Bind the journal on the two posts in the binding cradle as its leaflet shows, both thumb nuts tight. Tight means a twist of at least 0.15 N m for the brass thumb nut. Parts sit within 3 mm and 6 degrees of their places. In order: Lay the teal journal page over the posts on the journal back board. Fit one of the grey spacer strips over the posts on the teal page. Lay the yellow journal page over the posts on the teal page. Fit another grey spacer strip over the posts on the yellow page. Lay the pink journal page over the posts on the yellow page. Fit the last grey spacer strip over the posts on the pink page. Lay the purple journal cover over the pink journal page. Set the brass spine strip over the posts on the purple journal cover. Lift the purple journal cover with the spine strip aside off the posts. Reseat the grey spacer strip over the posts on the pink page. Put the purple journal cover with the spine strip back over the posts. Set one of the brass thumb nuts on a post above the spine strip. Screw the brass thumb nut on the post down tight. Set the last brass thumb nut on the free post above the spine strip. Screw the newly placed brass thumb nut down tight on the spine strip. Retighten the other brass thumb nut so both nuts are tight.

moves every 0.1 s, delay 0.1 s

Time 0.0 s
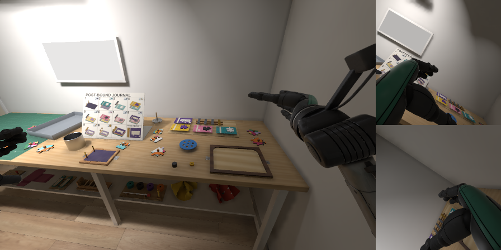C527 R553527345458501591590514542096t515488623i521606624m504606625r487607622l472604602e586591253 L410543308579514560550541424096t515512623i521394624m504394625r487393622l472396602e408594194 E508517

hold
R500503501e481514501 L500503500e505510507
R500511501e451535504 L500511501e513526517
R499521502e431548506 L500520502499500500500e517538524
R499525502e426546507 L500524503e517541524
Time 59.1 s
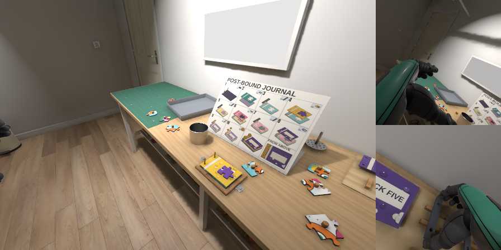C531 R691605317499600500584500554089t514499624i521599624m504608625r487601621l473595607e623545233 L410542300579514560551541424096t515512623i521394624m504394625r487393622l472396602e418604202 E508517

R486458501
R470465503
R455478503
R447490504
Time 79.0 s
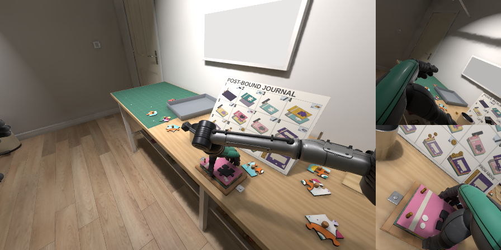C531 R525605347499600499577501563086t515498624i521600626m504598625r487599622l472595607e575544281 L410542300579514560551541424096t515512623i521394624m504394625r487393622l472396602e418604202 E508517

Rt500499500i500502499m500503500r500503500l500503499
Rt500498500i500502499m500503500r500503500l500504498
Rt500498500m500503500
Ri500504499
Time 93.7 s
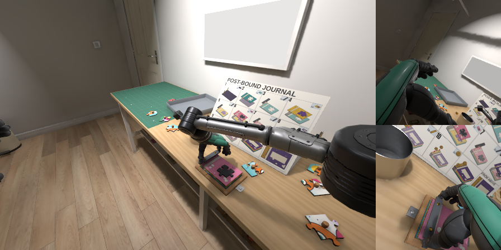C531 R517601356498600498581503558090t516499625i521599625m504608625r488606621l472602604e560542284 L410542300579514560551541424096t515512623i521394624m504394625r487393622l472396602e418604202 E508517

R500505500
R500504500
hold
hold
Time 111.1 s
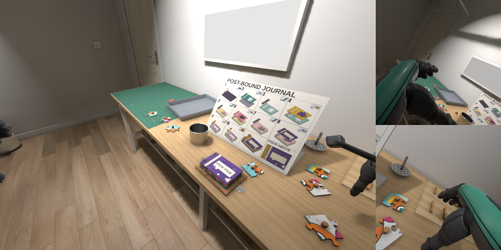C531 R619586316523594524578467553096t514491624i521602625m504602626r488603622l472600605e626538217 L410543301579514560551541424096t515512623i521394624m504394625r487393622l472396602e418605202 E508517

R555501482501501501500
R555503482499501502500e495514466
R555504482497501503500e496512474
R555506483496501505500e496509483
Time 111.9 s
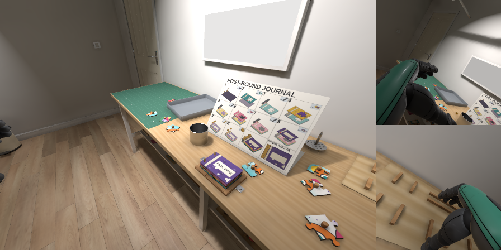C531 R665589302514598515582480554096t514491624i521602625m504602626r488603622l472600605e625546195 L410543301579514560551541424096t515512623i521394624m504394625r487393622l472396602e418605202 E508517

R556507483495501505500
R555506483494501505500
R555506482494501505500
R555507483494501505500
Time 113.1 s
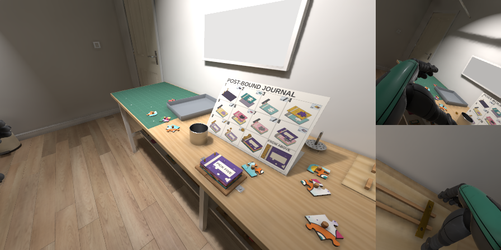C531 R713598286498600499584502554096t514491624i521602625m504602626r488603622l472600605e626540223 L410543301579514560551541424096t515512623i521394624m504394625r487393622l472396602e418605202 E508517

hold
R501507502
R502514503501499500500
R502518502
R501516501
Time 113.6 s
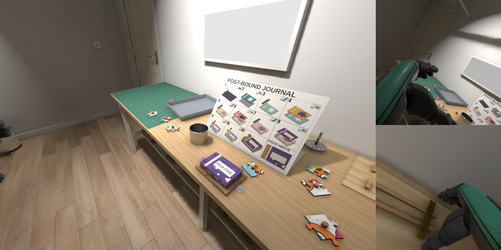C531 R713601287498600499584502554096t514491624i521602625m504602626r488603622l472600605e625541225 L410543301579514560551541424096t515512623i521394624m504394625r487393622l472396602e418605202 E508517

R500513501
R500509501
hold
hold
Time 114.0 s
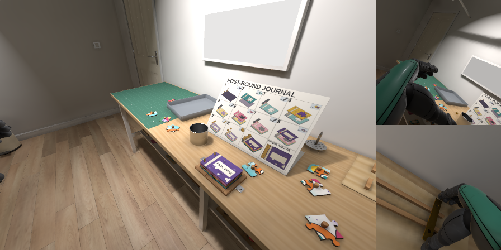C531 R713607287498600500584502554096t514491624i521602625m504602626r488603622l472600605e625544228 L410543301579514560551541424096t515512623i521394624m504394625r487393622l472396602e418605202 E508517

hold
hold
Rt501503500i500499500m500498500r500498500l500497502
R500500500t501509500i500494500m500492500r500493500l500495502
Rt500505500i500490500m500489500r500489500
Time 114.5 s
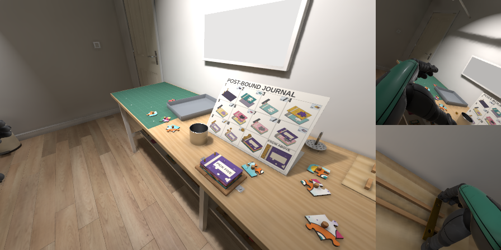C531 R713607287498600500584502554093t515493624i521601626m504601626r488602622l472598606e625544228 L410543301579514560551541424096t515512623i521394624m504394625r487393622l472396602e418605202 E508517

Rt500505500i500496500m500496500r500496500l500499501
Rt500499500i500503500m500496500r500496500l500498501
Rt500509502i500498501m500501500r500497500
Rt500514502i499492501m500499500
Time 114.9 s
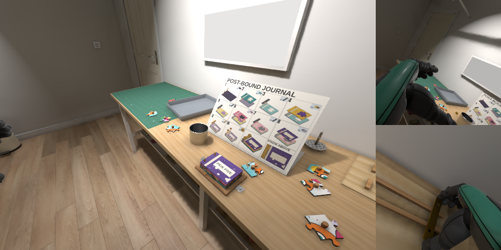C531 R713607287498600500584502554086t515496624i521600625m504593626r488594622l472594607e624544228 L410543301579514560551541424096t515512623i521394624m504394625r487393622l472396602e418605202 E508517

Rt500518501i499489501m500498500
hold
Rt501515501
Rt501513501i500488502
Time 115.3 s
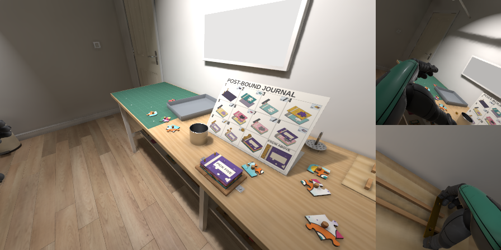C531 R713607287498600500584502554080t514501625i521600625m504591626r488591622l472593608e625544228 L410543301579514560551541424096t515512623i521394624m504394625r487393622l472396602e418605202 E508517

hold
hold
Rt502513501m500507500r500507499l501506497
hold
Rm500507500r500507499
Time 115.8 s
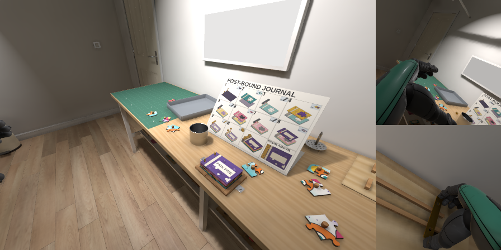C531 R713607287498600500584502554082t514500625i522600625m504595626r488595622l473596606e625544228 L410543301579514560551541424096t515512623i521394624m504394625r487393622l472396602e418605202 E508517

Rm500507500r500505499l499505497
Rm500507499
Rm500507499l499503499
Rm500506499r500501500l500499501
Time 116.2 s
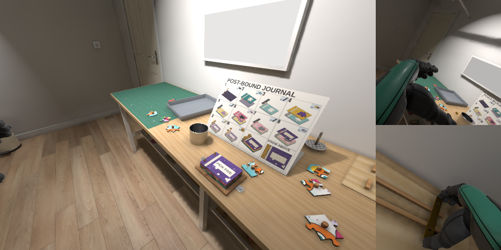C531 R713607287498600500584502554086t515500625i522600625m504604625r488601620l472602603e625544228 L410543301579514560551541424096t515512623i521394624m504394625r487393622l472396602e418605202 E508517

hold
hold
hold
R500490500
R498479501
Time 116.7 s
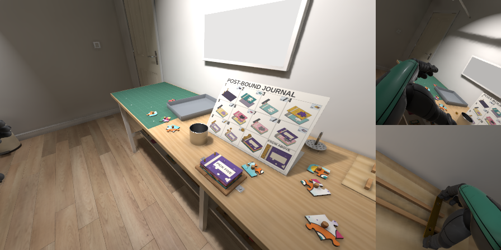C531 R713607287498600500584502554089t515500625i522600625m504608625r488602620l473600604e625544228 L410543301579514560551541424096t515512623i521394624m504394625r487393622l472396602e418605202 E508517

R488471502500498500500m500501500r500501500l499504498
R475470505500496500500
R462479507501494500500m500501500
R470491506r500501500l500502499
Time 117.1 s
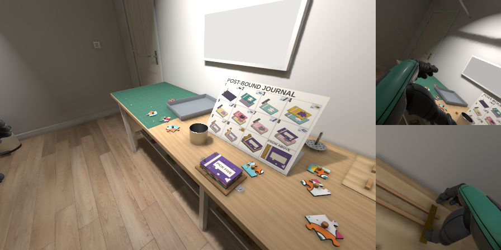C531 R709596288499600500583501556070t516513626i521588627m504609625r488602621l472604603e626539218 L410543300579514560551541424096t515512623i521394624m504394625r487393622l472396602e418605202 E508517

hold
R498501501
Rr500501500
hold
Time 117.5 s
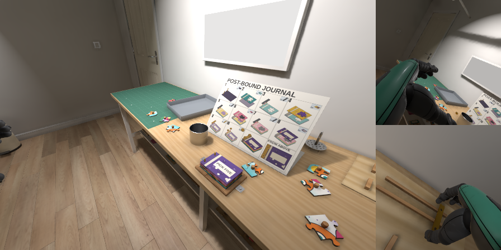C531 R701594290499600500580501559070t516513626i521588627m504609625r487603621l472605602e627540211 L410543301579514560551541424096t515512623i521394624m504394625r487393622l472396602e418605202 E508517

Rt499491500i500508499m500490501r500494501l500496503
R502500499t499478499i500514499m500493501r500499501l500496502
R506502498500501500500i500510499r500501501
R509503497i500506499
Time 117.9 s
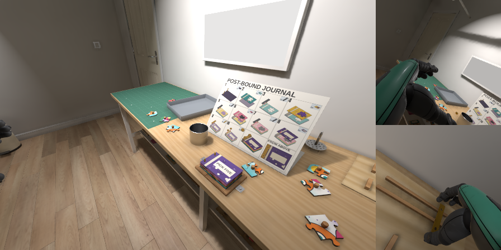C531 R701594289499600500580501559080t515504626i521596626m504602625r488600621l472602604e627540211 L410543301579514560551541424096t515512623i521394624m504394625r487393622l472396602e418605202 E508517

R510503497499502500500r500501500l501499501
R510503496
R509503497l501500500
R509503497500502500500i500503499l500501499
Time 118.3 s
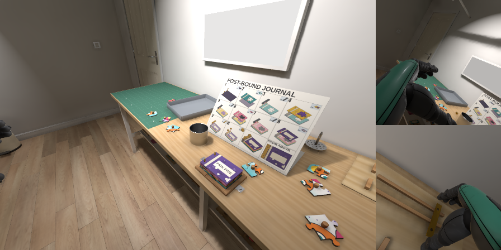C531 R705596288498600500582502558094t515492624i521599626m504602626r487603622l472601604e627540214 L410543301579514560551541424096t515512623i521394624m504394625r487393622l472396602e418605202 E508517

R509503496
R509503497500502500500l499502499
R509503496
R509503497499501500500
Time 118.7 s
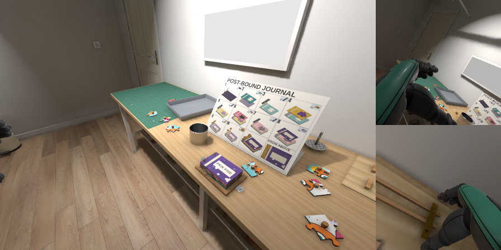C531 R709597287498600500583502556094t515492624i521600626m504602626r487603622l473599605e626540218 L410543301579514560551541424096t515512623i521394624m504394625r487393622l472396602e418605202 E508517

R509502497499501499500
R506501499500501499500
hold
hold
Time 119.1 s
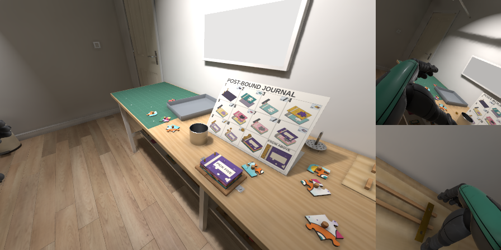C531 R712598286498600499584502554094t515492624i521600626m504602626r487603622l472600604e626540222 L410543301579514560551541424096t515512623i521394624m504394625r487393622l472396602e418605202 E508517

R499507499
R498514499501499500500
R498517499
R499516499
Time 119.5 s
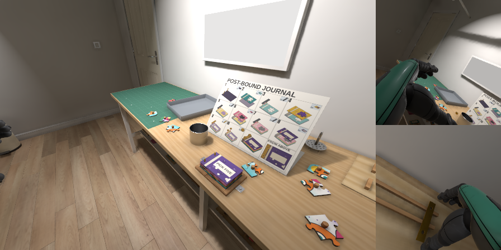C531 R712601286498600500584502555094t515491624i521600626m504602626r487603622l472600604e626541222 L410543301579514560551541424096t515512623i521394624m504394625r487393622l472396602e418605202 E508517

R499513500
R499509500
hold
hold
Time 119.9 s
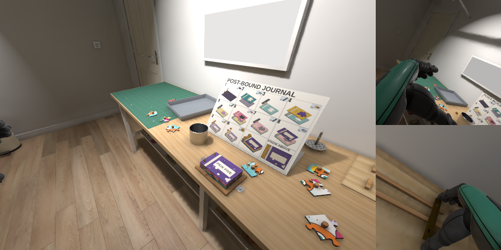C531 R711607286498600500583501555095t515491624i521600626m504602626r487603622l472600604e626543222 L410543301579514560551541424096t515512623i521394624m504394625r487393622l472396602e418605202 E508517

hold
Rt500506500i500499499m500495499r500495500l500495502
Rt500511500i500493499m500490499r500489500
Rt500505500i500493499m500490500l500495502
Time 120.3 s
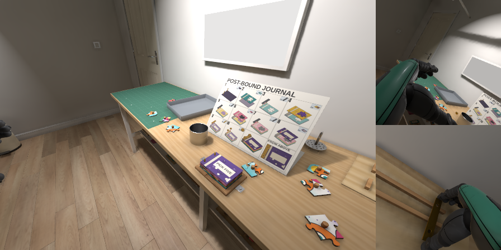C531 R711607286498600500583501555089t515494624i521598627m504599625r487600622l473596606e626543222 L410543301579514560551541424096t515512623i521394624m504394625r487393622l472396602e418605202 E508517

Rt500498500i500505498r500495500
Rt500506501i500502500m500501500
Rt500513502i500499502m500501500
Rt500519501i500491502m500498500r500499500l499503499
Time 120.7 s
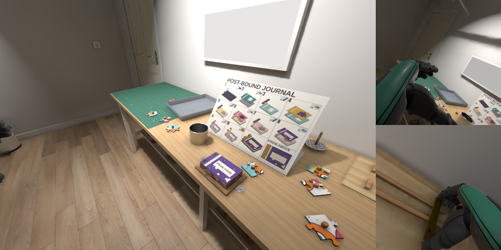C531 R711607286498600500583501555084t515497625i521601625m504593625r487593622l473590609e626543222 L410543301579514560551541424096t515512623i521394624m504394625r487393622l472396602e418605202 E508517

Ri500490502m500496500
Rt501513500i499488502
hold
hold
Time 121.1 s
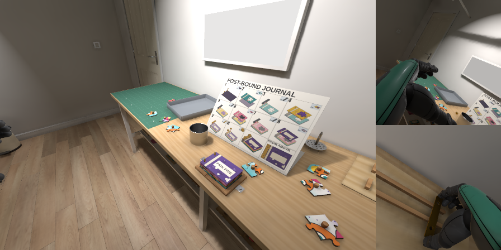C531 R712607286498600500583501555079t514502625i521602625m504590625r488592622l473592608e626543222 L410543301579514560551541424096t515512623i521394624m504394625r487393622l472396602e418605202 E508517

R500500500
hold
Rm500507500r500506499l501503499
hold
Rm500507500r500506499l501503499
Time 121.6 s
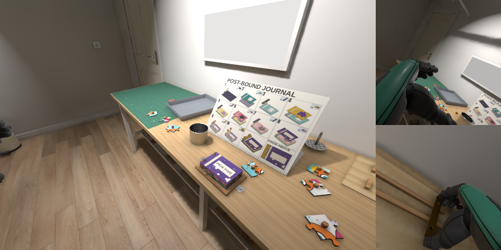C531 R712607286498600500583501555081t515502625i521602625m504593625r487595621l473593608e626543222 L410543301579514560551541424096t515512623i521394624m504394625r487393622l472396602e418605202 E508517

Rm500507500r500504500l500504498
Rm500507499
Rm500507499r500502500
Rm500506499r500502500l499502499
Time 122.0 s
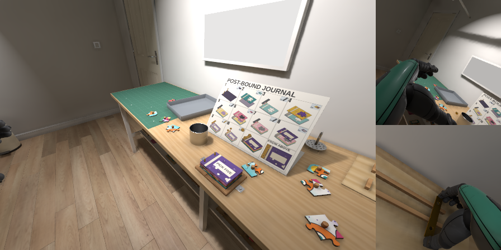C531 R712607286498600500583501555085t515502625i521602625m504602625r487600621l474595607e626543222 L410543301579514560551541424096t515512623i521394624m504394625r487393622l472396602e418605202 E508517

hold
hold
hold
R500490500
R498479500
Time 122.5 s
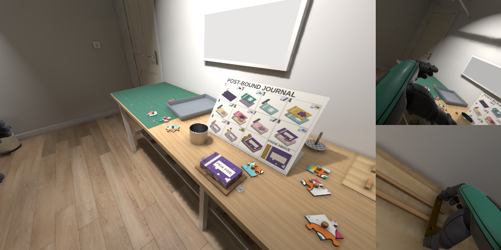C531 R712607286498600500583501555087t515502625i521602625m504607624r487602621l474594607e626543222 L410543301579514560551541424096t515512623i521394624m504394625r487393622l472396602e418605202 E508517

R488470503500498500500
R476468505500496500500
R462477508500494500500
R451489510500493500500
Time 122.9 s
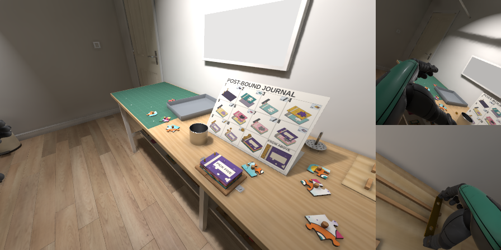C531 R707597287499600500582501557087t515502625i521602625m504607624r487602621l474594607e627540214 L409543301579514560551541424096t515512623i521394624m504394625r487393622l472396602e418605202 E508517

R445496512500491501500
R444498512499491501500e496507475
R444498512499491501500e496507481
R445498512500491501500e497506485
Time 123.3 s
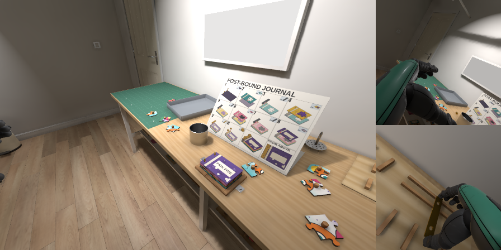C531 R686593291500600499575501566087t515502625i521602625m504607624r487602621l474595607e626542200 L410543301579514560551541424096t515512623i521394624m504394625r487393622l472396602e418605202 E508517

R445497512500491501500e497504488
R444498511499491501500e498503492
R444497512499491501500e499502495
R445498512499491501500
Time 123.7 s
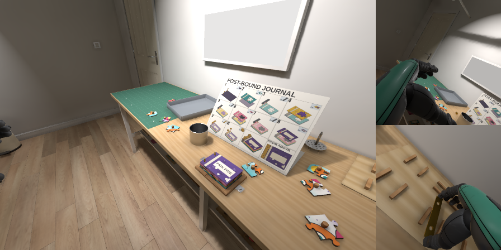C531 R663592296500600499566500575087t515502625i521602625m504607624r487602621l474595607e625544195 L410543301579514560551541424096t515512623i521394624m504394625r487393622l472396602e418605202 E508517

R445498512500491501500
R445497512500492501500
R445497511499492501500
R445497511499491501500
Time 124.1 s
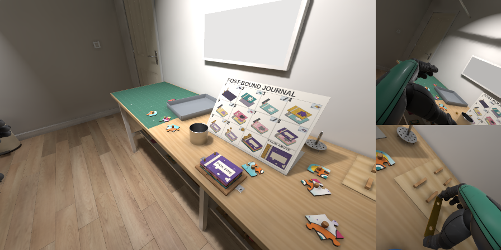C531 R640591300501600499557501582087t515502625i521602625m504607624r487602621l474595607e625544195 L410542300579514560551541424096t515512623i521394624m504394625r487393622l472396602e418604202 E508517

R445497511500491501500
R446497512500491501500
R446497512500491501500
R446497511499492500500
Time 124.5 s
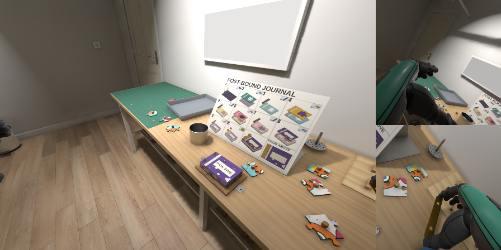C531 R617589305500600499546501589087t515502625i521602625m504607624r487602621l473595607e626542200 L410542300579514560551541424096t515512623i521394624m504394625r487393622l472396602e418605202 E508517

R445497511499492500500
R446496511500491500500
R447497511500491501500e500489534
R449497511500492501500
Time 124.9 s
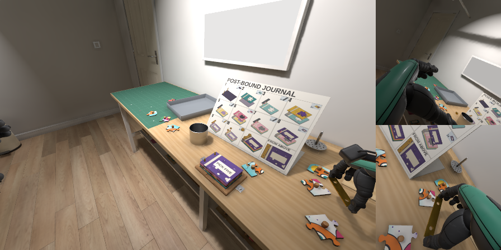C531 R594588310501600498534502594087t515502625i521602625m504607624r487602621l473595607e627539212 L410542300579514560551541424096t515512623i521394624m504394625r487393622l472396602e418605202 E508517

R458496509500494500500
R467499506500495500500
R478498505500496500500
R486499503
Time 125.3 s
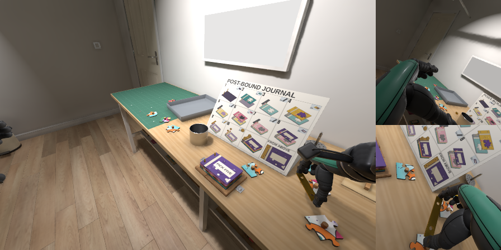C531 R576588314501600498525502597087t515502625i521602625m504607624r487602621l473596607e625536225 L410543301579514560551541424096t515512623i521394624m504394625r487393622l472396602e419605202 E508517

R494499501
hold
hold
hold
B501503498
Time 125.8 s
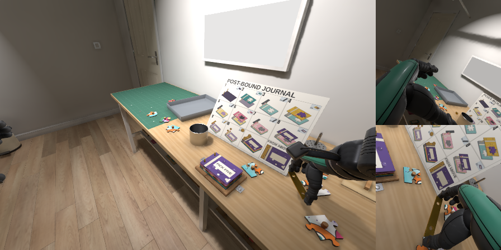C531 R572588315501600497523502597087t515502625i521602625m504607624r487602621l473596607e625535228 L410543301579514560551541424096t515512623i521394624m504394625r487393622l472396602e418605202 E508517

B503509494
B505516490
B507522486
B509528482
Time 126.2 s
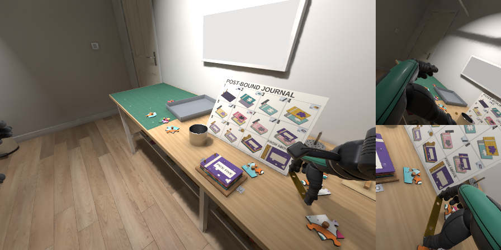C531 R572588315501600498524502597087t515502625i521602625m504607624r487602621l473596607e623535228 L409543302579514560550541424096t515512623i521394624m504394625r487393622l472396602e417605203 E508517

B511534478
B513540475
B515545471
B517550468
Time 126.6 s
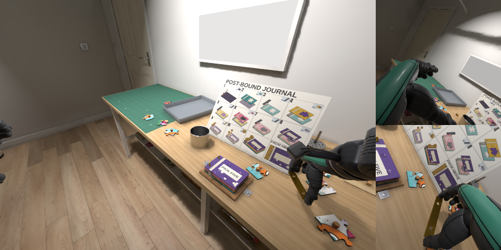C531 R572585315501600498525502597087t515502625i521602625m504607624r487602621l473596606e623533228 L409540303579514559550541424096t515512623i521394624m504394625r487393622l472396602e416602205 E508517

B519554465
B521559462
B522562460
B523565458
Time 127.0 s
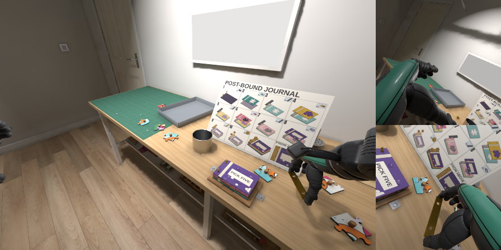C531 R573591313501600498526502597087t515502625i521602625m504607624r487602621l473596606e622538225 L410546303580514558549541423096t515512623i521394624m504394625r487393622l472396602e416608204 E508517

B523568457
B524570455
B525571454
B526572454
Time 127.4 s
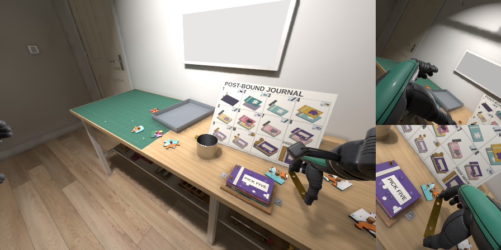C531 R572587316501600498525502597087t515502625i521602625m504607624r487602621l473596606e622535229 L409542305580514559550541424096t515512623i521394624m504394625r487393622l472396602e416604206 E508517

B526572454
B525571454
B524570454
B524568456
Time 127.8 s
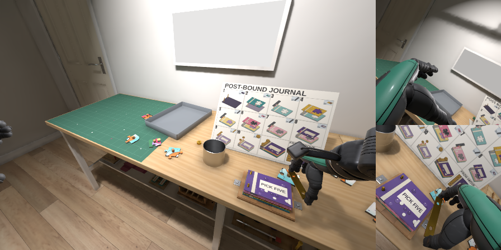C531 R571587314501600498525502597087t515502625i521602625m504607624r487602621l473596606e622535227 L408543303580514559549541423096t515512623i521394624m504394625r487393622l472396602e415604204 E508517

B524566458
B522563459
B521560461
B519556464
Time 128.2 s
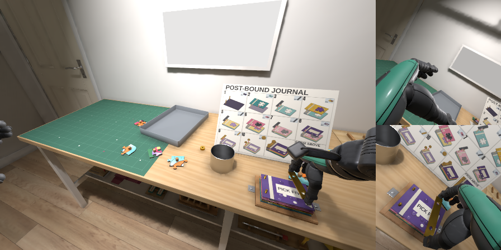C532 R573589317501600497525502597087t515502625i521602625m504607624r487602621l473596606e624536229 L410544305580514559550541424096t515512623i521394624m504394625r487393622l472396602e418606206 E508517

B518552467
B516547470
B514542473
B512536477
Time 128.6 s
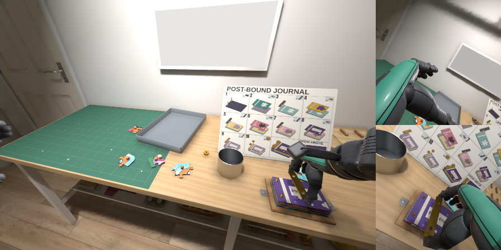C532 R573586316501600498524502597087t515502625i521602625m504607624r487602621l473596606e624534229 L410542303579514560550541424096t515512623i521394624m504394625r487393622l472396602e418603204 E508517

B510530481
B508524485
B505518488
B503511493
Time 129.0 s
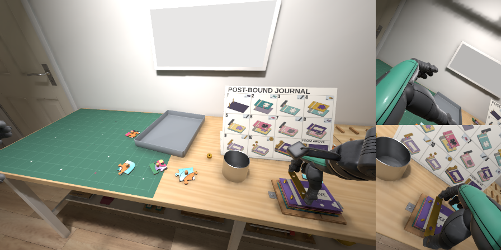C531 R572586314501600497524502597087t515502625i521602625m504607624r487602621l473596606e625534228 L409542301579514560551541424096t515512623i521394624m504394625r487393622l472396602e418603202 E508517

hold
hold
hold
R500500500
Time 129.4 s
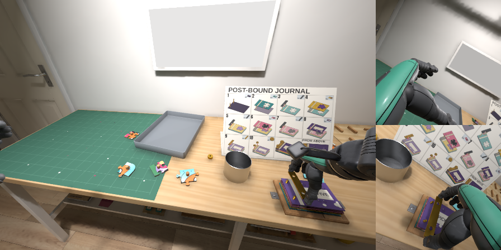C532 R573587315501600498523502597087t515502625i521602625m504607624r487602621l473596606e626534229 L410542300578514561551541425096t515512623i521394624m504394625r487393622l472396602e420604202 E508517

hold
hold
hold
hold
